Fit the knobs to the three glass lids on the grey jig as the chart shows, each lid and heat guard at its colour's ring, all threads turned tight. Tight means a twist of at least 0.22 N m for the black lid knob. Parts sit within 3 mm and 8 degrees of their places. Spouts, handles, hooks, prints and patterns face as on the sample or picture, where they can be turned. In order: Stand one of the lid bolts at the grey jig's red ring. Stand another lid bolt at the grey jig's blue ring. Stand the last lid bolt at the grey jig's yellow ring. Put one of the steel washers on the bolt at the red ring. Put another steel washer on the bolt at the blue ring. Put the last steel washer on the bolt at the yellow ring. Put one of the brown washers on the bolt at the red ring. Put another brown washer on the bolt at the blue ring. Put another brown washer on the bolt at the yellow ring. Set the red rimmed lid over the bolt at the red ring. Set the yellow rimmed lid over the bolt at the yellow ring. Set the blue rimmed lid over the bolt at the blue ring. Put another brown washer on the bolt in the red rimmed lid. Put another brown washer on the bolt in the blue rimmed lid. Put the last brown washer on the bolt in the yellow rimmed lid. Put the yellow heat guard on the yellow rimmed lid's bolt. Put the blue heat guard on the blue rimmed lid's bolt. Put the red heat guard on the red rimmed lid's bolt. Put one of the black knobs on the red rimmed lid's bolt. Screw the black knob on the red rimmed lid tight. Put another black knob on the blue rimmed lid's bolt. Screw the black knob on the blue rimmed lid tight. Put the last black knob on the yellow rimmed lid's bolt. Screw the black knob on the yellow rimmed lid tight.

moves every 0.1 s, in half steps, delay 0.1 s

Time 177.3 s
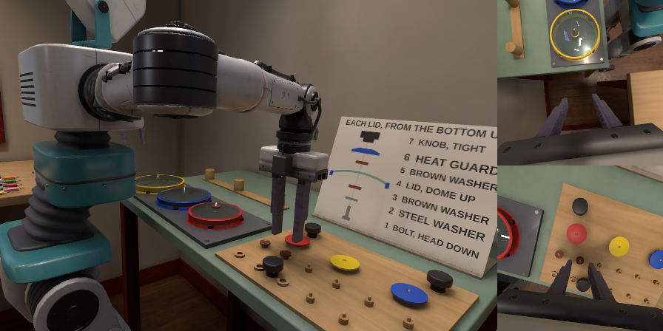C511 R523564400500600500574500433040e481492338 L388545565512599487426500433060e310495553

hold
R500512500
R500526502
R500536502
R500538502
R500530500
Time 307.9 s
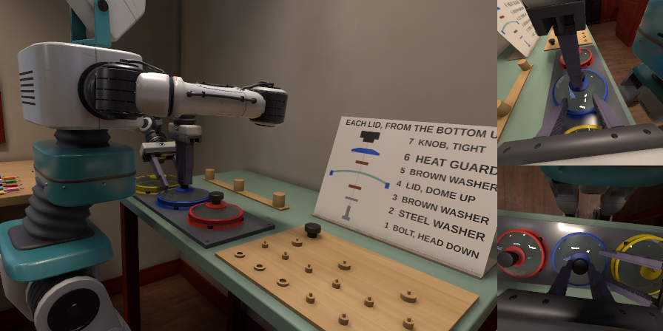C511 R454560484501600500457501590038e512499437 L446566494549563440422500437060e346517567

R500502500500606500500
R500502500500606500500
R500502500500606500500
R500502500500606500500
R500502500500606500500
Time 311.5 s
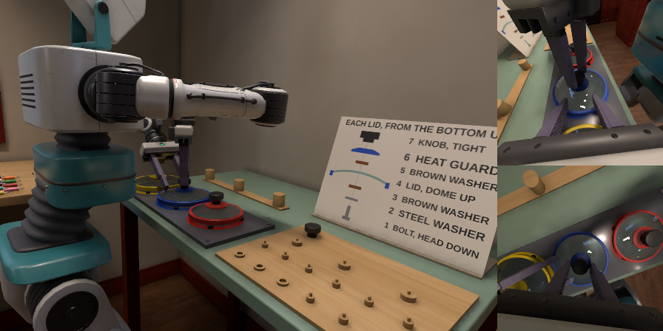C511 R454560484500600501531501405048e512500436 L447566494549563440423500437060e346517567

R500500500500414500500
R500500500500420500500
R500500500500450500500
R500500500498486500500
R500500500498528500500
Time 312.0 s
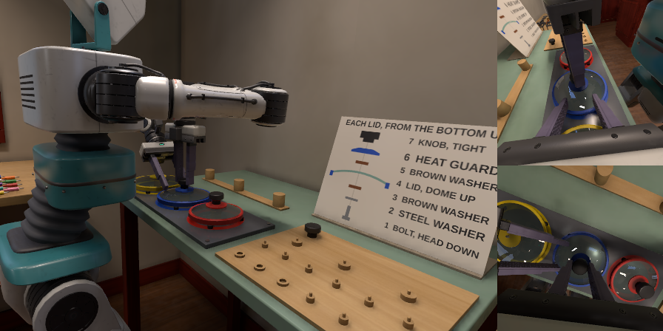C511 R454560484500600501580501440038e512500436 L446566494549563440423500437060e346517567

R500500500500558500490
R500500500500562500500
R500500500500546500500
R502502502500526500500
hold
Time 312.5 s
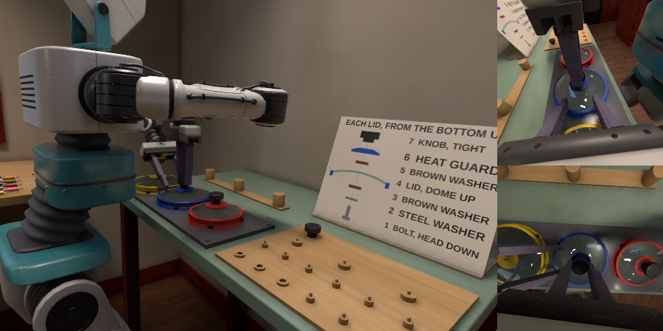C511 R454560484500600500553500415038e512500436 L447566495549564440423500437059e346517567

hold
R500502500502510500500
R500502500502516500500
R500502500500524502500
R500502500500530502500
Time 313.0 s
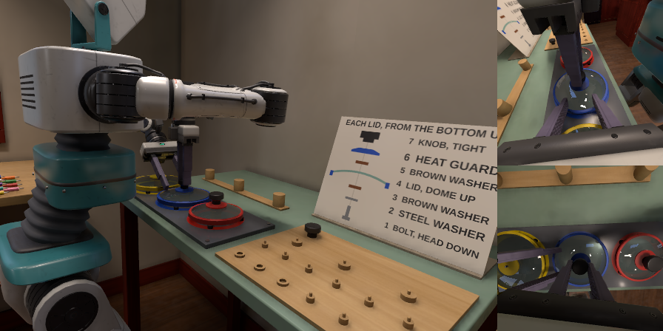C511 R454560484500600500547500412038e512500436 L447566495549564440423500437059e346517567

R500502500500532500500
R500502500500532500500
R500502500500526500500
R502502500500520500510 L496508496
R502502502500516500500 L496500494
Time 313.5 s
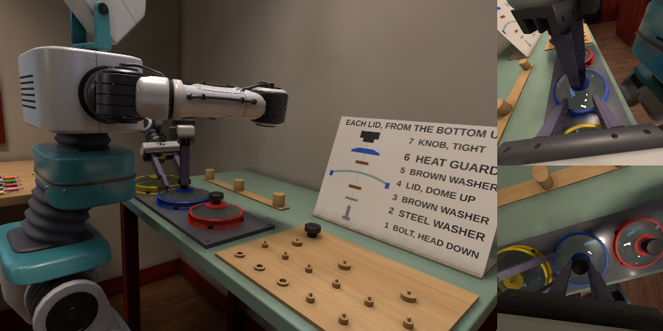C511 R454560484500600500524500403038e512500436 L447566495549564440423500437059e346517567

R502502500500512500500 L498490494
L502480498
L500478502
L498486502
hold
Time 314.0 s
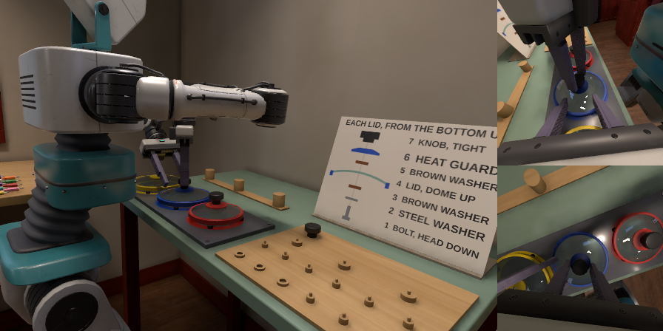C511 R454561484500600500517500401048e512500436 L446563494548564441422500437060e346516568

hold
hold
hold
hold
hold
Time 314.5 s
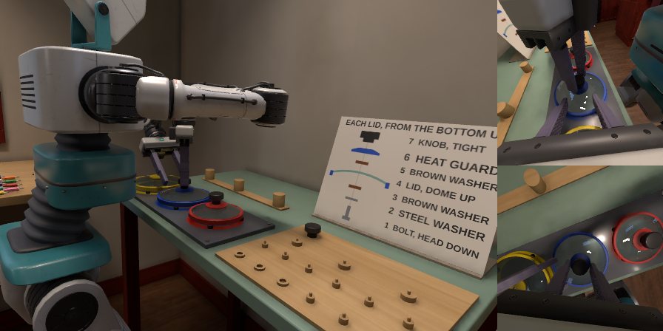C511 R454561484500600500517500401048e512500436 L446562494548564441422500437060e346515568

hold
hold
hold
hold
hold
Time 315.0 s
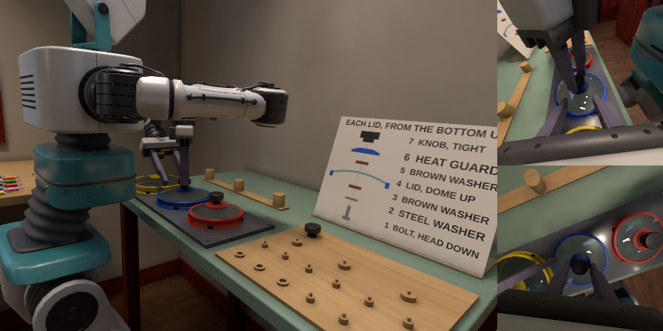C511 R454561484500600500517500401048e512500436 L446563494548564441422500437060e346515568

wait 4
R500500500500500500485 L487496517
L471492538
R498500500500496500500 L451490558
R498500500500490500500 L438486573
R500500500500482500500 L434486581
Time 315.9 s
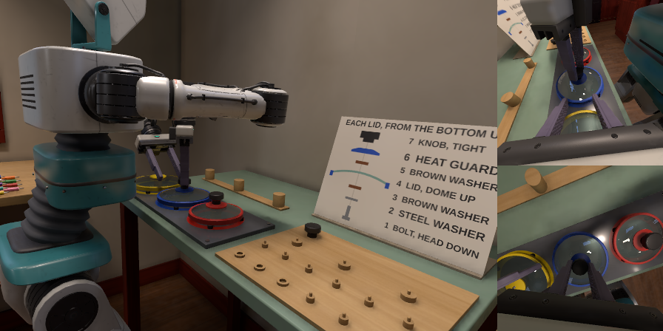C511 R454561484500600500519500402038e512500436 L438561504549564441423500437060e336512566

R500500500500480500500e500494500 L431486583
R500500500500482500492 L431486585
R500500500500486500516 L431484585
R500500500500492500500 L433484583
R500500500500494500500 L436486579
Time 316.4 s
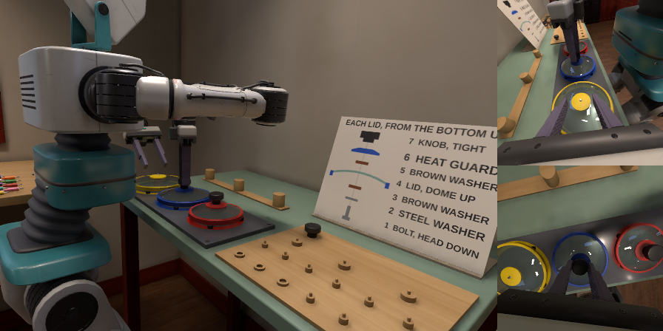C511 R454561484500600500534500406038e512499436 L419556527549564441423500437060e314502556

L447490564
R500500500500498500500 L462494545
L482498523
R500496500500498500500 L495500508
R504480496 L500500500
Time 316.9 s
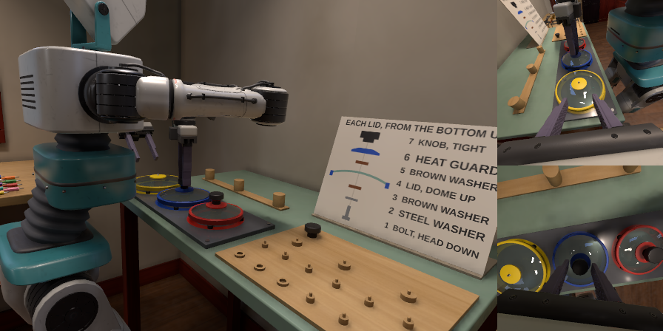C511 R454560484500600500536500407054e512499436 L409554540549564441422500437060e308497551

R511464493500494500500
R534464481500482500500
R557474464500472500500
R570488457500466500500
R570496455500464500500
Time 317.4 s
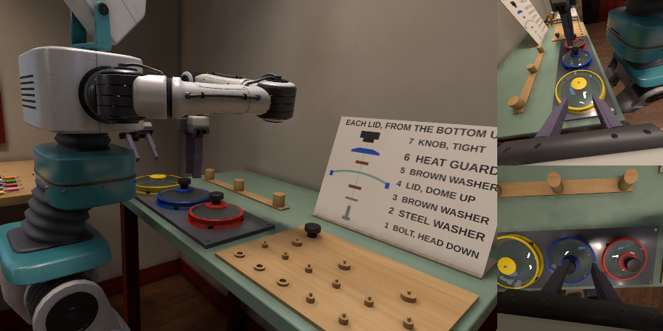C511 R463553479500600501551501414054e515496428 L409554540549564441422500437060e308497551

R570500455498464500500
R570500457498464500500
R572500457500464500500
R572500457500464498500e498498420
R570500457500464498500
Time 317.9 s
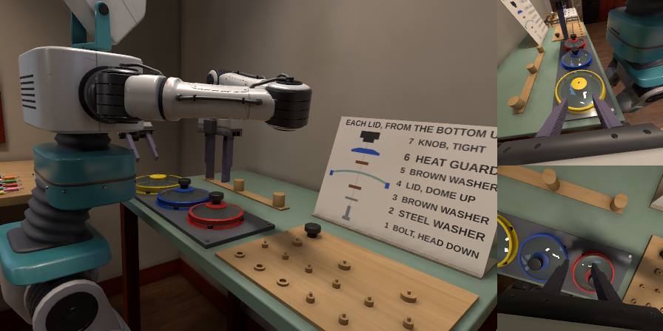C511 R485553466499600501579501439054e519498399 L409554540549564441422500437060e308497551

R570500457500464498500
R570502455498464500500
R570500455498464500500
R570500457500464498500
R572500457500464498500
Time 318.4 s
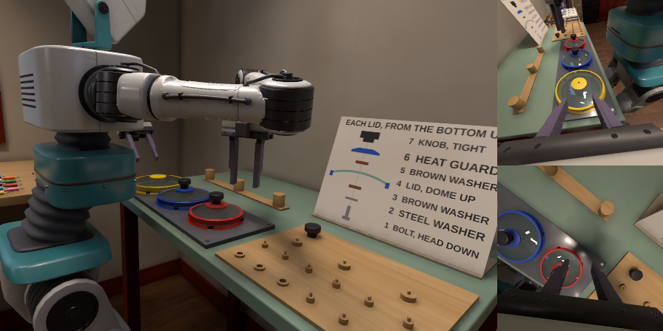C511 R502553455499600500594501465054e516499383 L409554540549564441422500437060e308497551

R572500457498464498500
R570500457498464498500
R570500455500464500500
R570500455500464500500
R570500457500464498500
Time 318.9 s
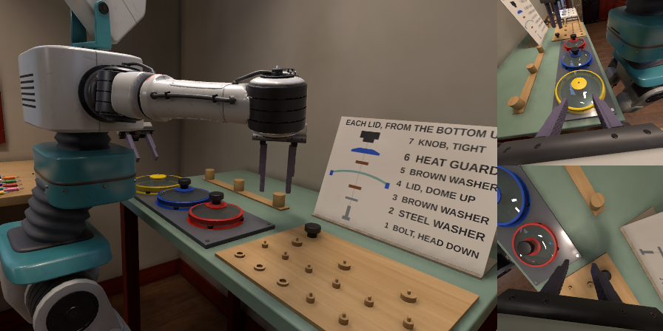C511 R523553442499600500600501502054e510499369 L409554540549564441422500437060e308497551

R572500457500464498500
R572500457500464498500
R565506459498466498500
R548528470498476498500
R529548482500486500500
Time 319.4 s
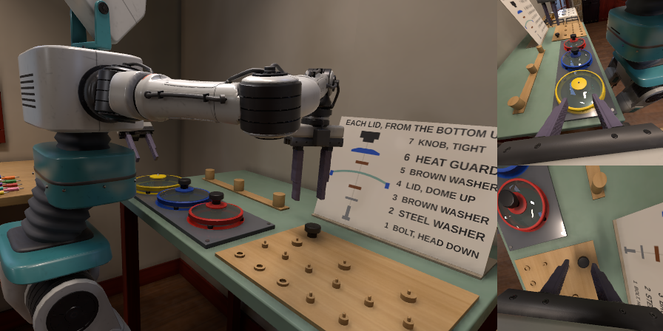C511 R541555431499600500595501531054e508499365 L409554540549564441422500437060e308497551

R513544493
R504524498500498498500
R500510500
hold
hold
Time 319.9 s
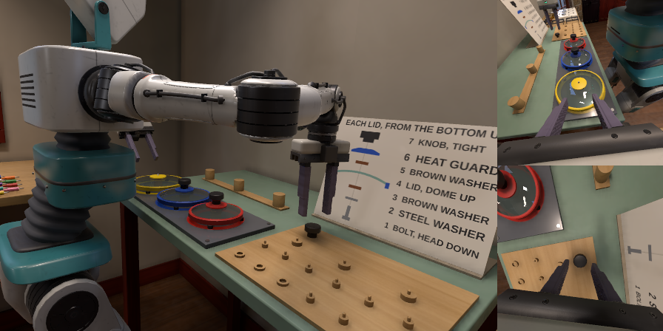C511 R543562430500600500594500534054e507500364 L409554540548564441422500437060e308497551

hold
R500512502
R500526502
R500538502e500500498
R500538500
R500528500
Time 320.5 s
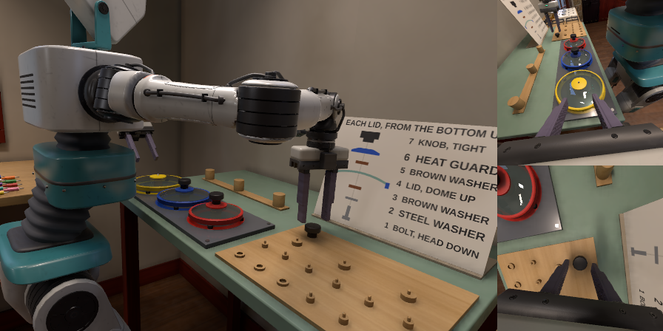C511 R542568430500600500594501534054e507501364 L409554540548564441422500437060e308497551

R500522500
hold
hold
hold
R500500500500500500478
hold
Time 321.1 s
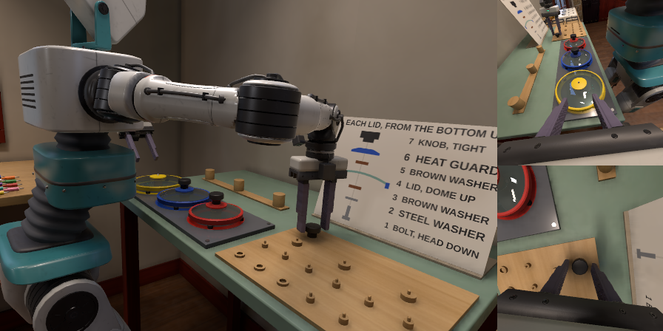C511 R542572430500600500594500534054e507501364 L409554540548564441422500437060e308497551

hold
hold
hold
hold
hold
R500500500500500500490
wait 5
R500488500
R500470500
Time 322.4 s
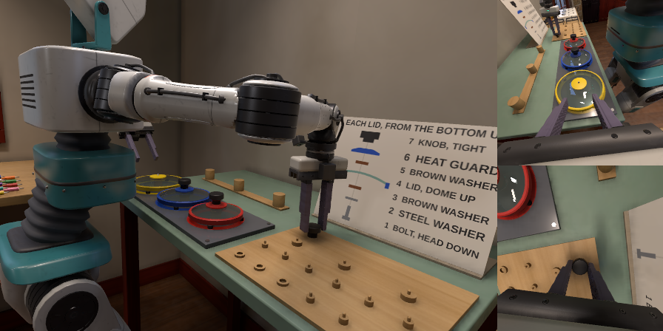C511 R542572430500600500594501534038e507501364 L409554540548564441422500437060e308497551

R500442500
R494422504500498500500
R474422520500488500500
R451436536500480500500
R432462551500472500500
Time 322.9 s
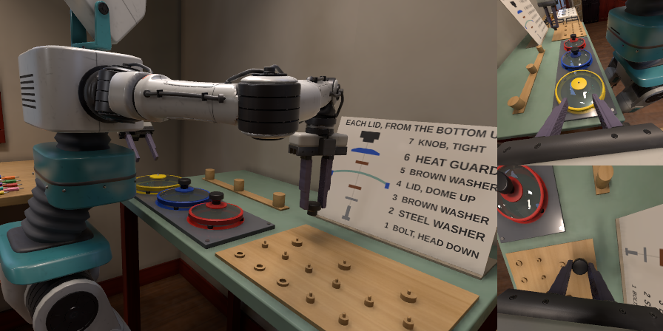C511 R540556432500600500593500538038e508499365 L409554540548564441422500437060e308497551

R421486558498468502500
R415498562500466502500e521496540
R415500562500464502500
R415500562500464502500
R415500564502466502500
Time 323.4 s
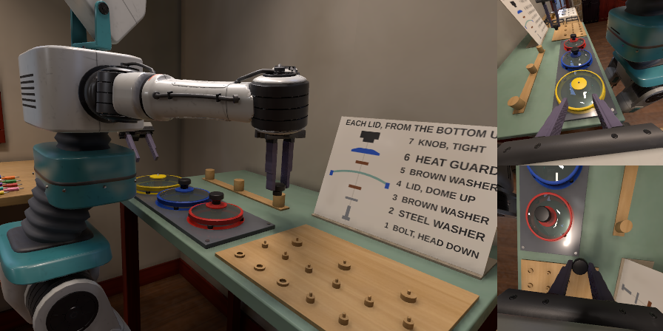C511 R517551449500600499575500566038e514499378 L409554540548564441422500437060e308497551

R415500562502466500500
R415498562500466500500
R415498562500466502500e517492586
R415498564500464502500
R415498562502464502500
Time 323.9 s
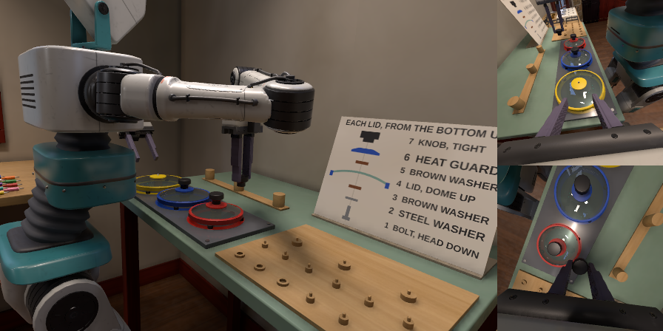C511 R493551466500600499549501587038e519498400 L409554540548564441422500437060e308497551

R415498562502466502500
R417500562502466500500
R417500564500466500500
R415498564500466502500
R415498562502466502500
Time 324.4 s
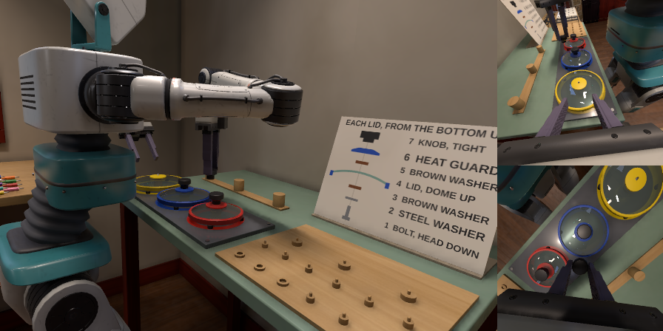C511 R470551483500600499518501598038e515498429 L409554540548564441422500437060e308497551

R417498562502464500500
R415498562502464500500
R415498562502466500500e445490588
R415500562502466500500e440488582 Le500496500
R415500564502466502500e434492577
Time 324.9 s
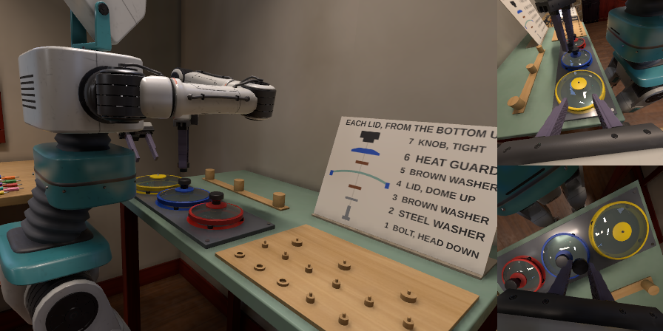C511 R449550498501600499488501599038e504496450 L409554540548564441422500437060e308497551

R415500562500466502500e430494571 Le498506500
R417498562502466502500
R421498558502466500500
R436496547502474500500
R455500535502482500500e454484527
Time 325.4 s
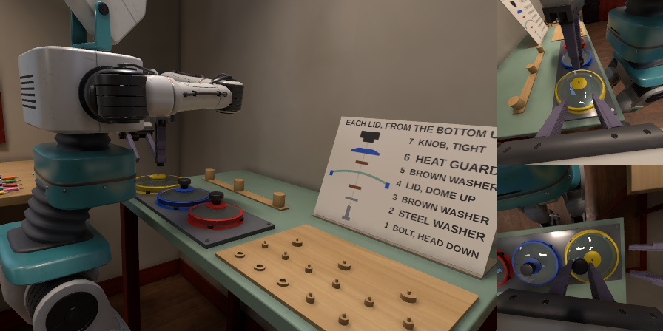C511 R424550516501600498454502589038e480494472 L409554540548564441422500437060e308497551

R479500518e479484510
R496500506502498502500
R500500500
hold
hold
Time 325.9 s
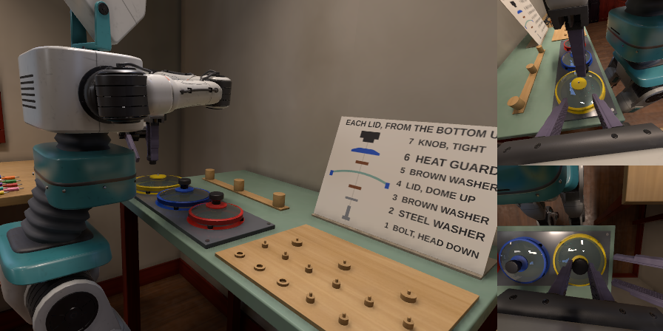C511 R420550520500600500449500586038e477492473 L409554540548564441422500437060e308497551

hold
hold
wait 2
R511514507
R521530512
R519538512
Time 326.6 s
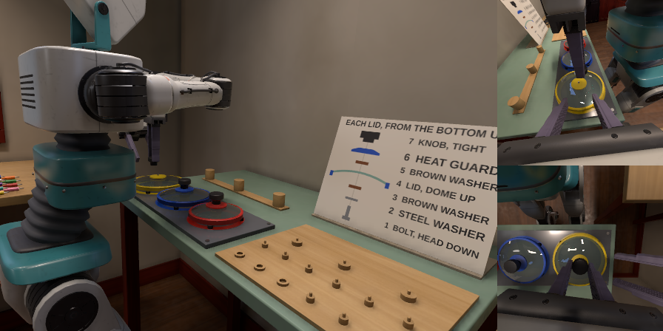C511 R421552521500600500449500586038e478493473 L409554540549564441422500437060e308497551

R513538509
R506530504
R502518500
R500508500
R500502500
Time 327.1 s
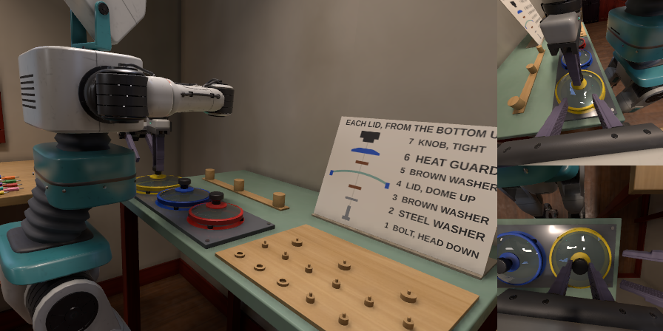C511 R424559522500600500449500586038e479497472 L409554540548564441422500437060e308497551

hold
hold
R500502500500544500500 L507514492
R500502500500590500500e498496502 L513528485
R500502500500606500500 L517536481
R500502500500608500500 L517540481
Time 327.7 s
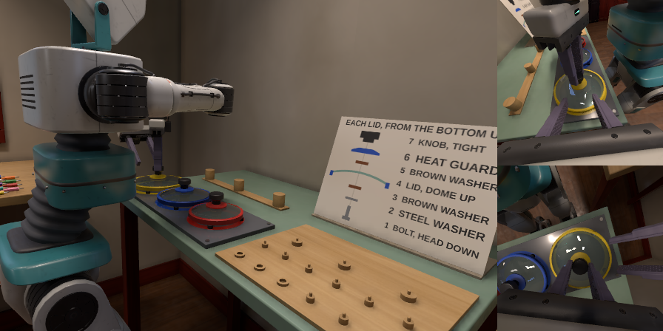C511 R424559522500600499499501600038e479497472 L411559537548564441422500437060e310499553

R500502500500608500500 L513538483
R500502500500608500500 L511532487
R500502502500608500500e498496502 L506524494
R500502502500608500500 L502518498
R500502502500610498500 L500510500
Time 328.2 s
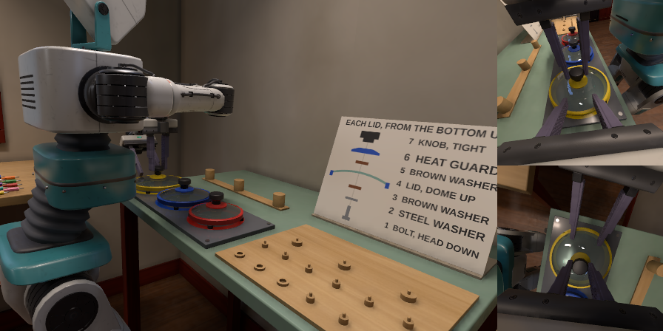C511 R424559522499600499578501563038e479497472 L414566534549564440422500437060e312501555

R500502502500610498500
R500502502502608500500
R500502502502608500500e504500498
R500502502500608500500
R500502502500608500500e500496498
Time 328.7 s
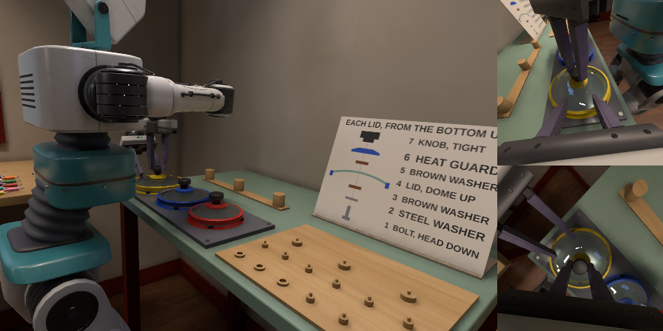C511 R423559522500600500590500457038e479497472 L414566534549564440422500437060e312501555

R502502502500606500500
R502502502500606500500
R502502502500608500500
R502502502500608500500e500498502
R502502502500606500500
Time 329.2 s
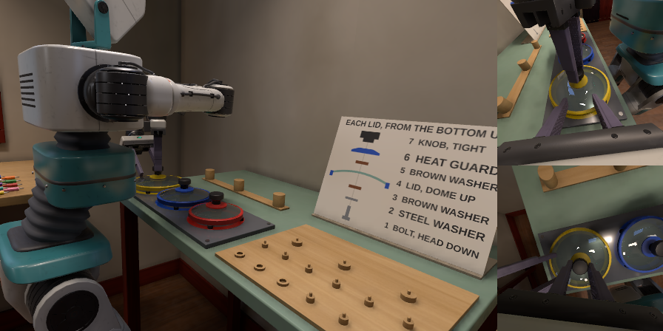C511 R423559522500600500511500401038e479497472 L414566534549564440422500437060e312501555

R502502502500600500510
R502502500500566498500
R500502500500530498500
hold
hold
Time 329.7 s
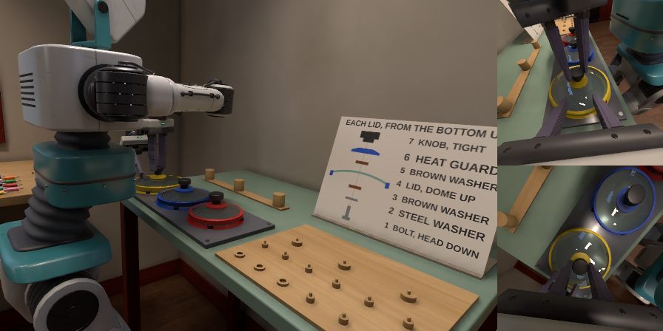C511 R423560522500600500460500408048e479498472 L414566534549564440422500437060e312501555

hold
R500500502
hold
hold
hold
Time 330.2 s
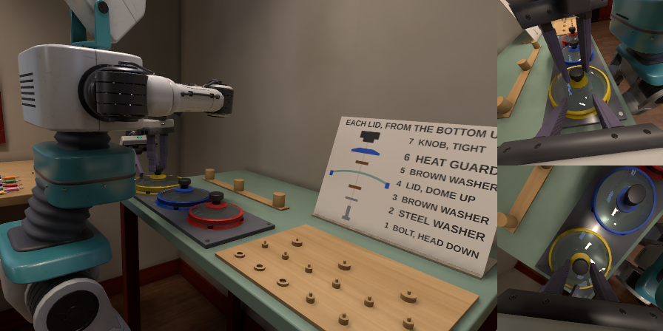C511 R423560522500600500461500408048e479498472 L414566534549564440422500437060e312500555

R500500500500454500500e504496498
R500500500500408500500
R502500500500392500500
R500500500500392502500
R500500502500392500500e502498500
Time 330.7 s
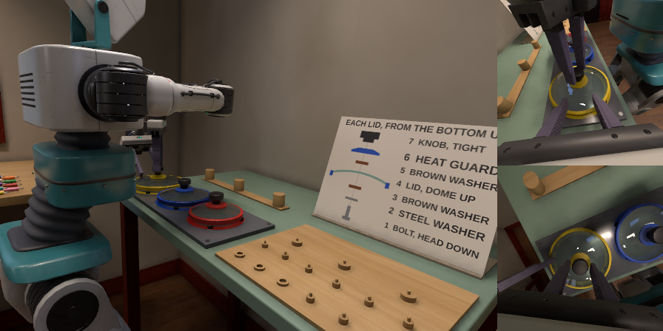C511 R423560522500600500524500403048e479497472 L414566534549564440422500437060e312501555

R502500502500392500500
R500500500500390500500
R500502500500390500500
R500500500500392500500e500496502
R502500500500392500500
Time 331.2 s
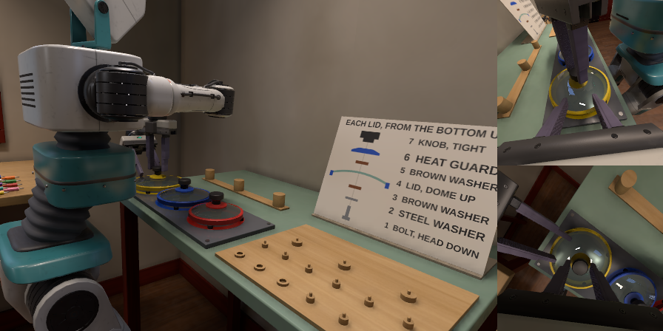C511 R423560522499600500596501471048e480498472 L414566534549564440422500437060e312501555

R502500502500390500500
R500500500500390498500
R500500500500392498500e496496504
R500500500500392500500
R500500502500390500500
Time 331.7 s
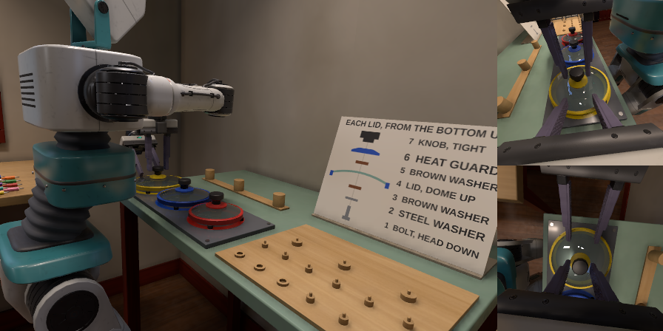C511 R423560522500600500567500574048e479497472 L414566534549564440422500437060e312501555

R500502500500390500500
R500500500500392500500e500494502
R502500500500392500500
R502500502500390500500
R500502502500390500500
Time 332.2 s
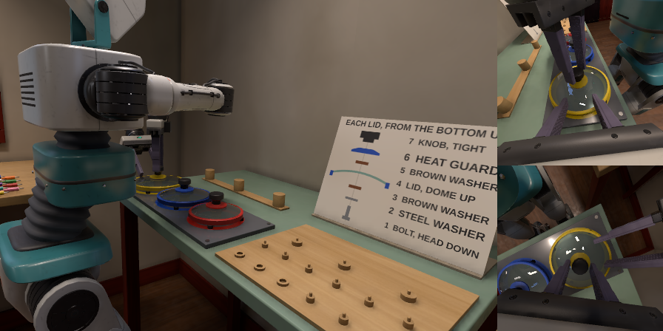C511 R424560522500600500481500598048e479497472 L414566534549564440422500437060e312500555

R500500502500392500500
R500500500500392500500
R500500500500390500500e500494500 Le500502500
R500500500500390500500
R500500500500392500500
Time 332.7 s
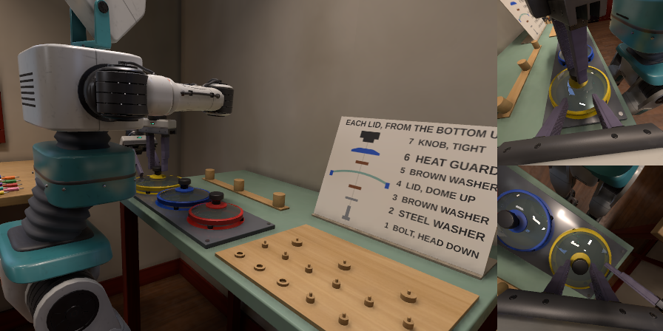C511 R423560522501600500403501524048e479497472 L414566534549564440422500437060e312500555

R500500500500392500483
R502500502500390500500
R502500502500398500500
R500502502500438500500e502496500
R500502500500486500500
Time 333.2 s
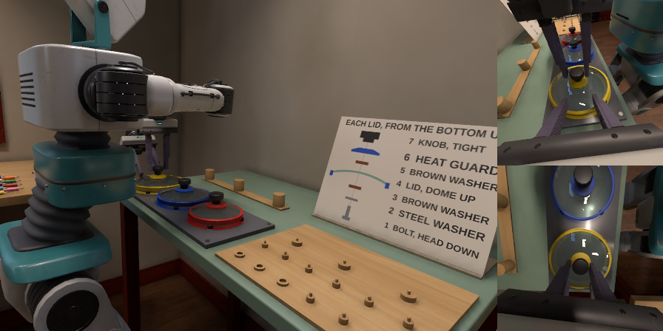C511 R423559522500600500419501442039e479498472 L414566534549564440422500437060e312500555

R500502500500542500500
R500502500500586500500
R500502500500604502500e500500502
R500502500500608502490
R500502500500610500500
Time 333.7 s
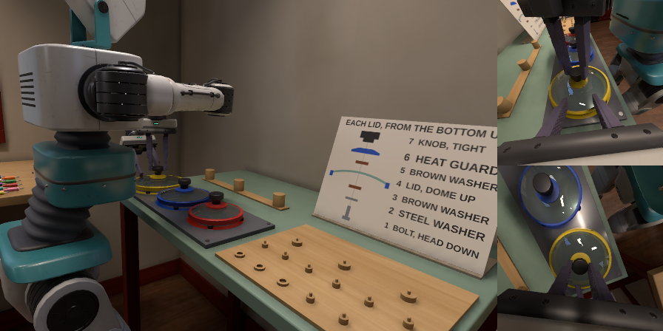C511 R424559522500600500400500508038e479497472 L414566534549564440422500437060e312500555

R500502502500610500500
R500502502500608500500e500498502
R500502502500608500500
R500502502500608500500
R500502502502608500500e504500500
